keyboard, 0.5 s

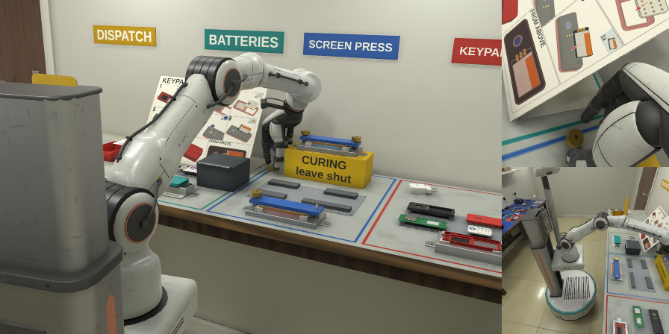R 80 432 1509, -3 100 -3, -35 1 94, 27, tips 21 33 177, 22 100 178, 9 62 105, -14 57 94, -30 55 84. Base. Camera 463, 1 29 96, 100 -2 0

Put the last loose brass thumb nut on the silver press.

> a1 f9 s5 i1 q1 l1 x2 thumb 0 3 0 index 0 -3 0
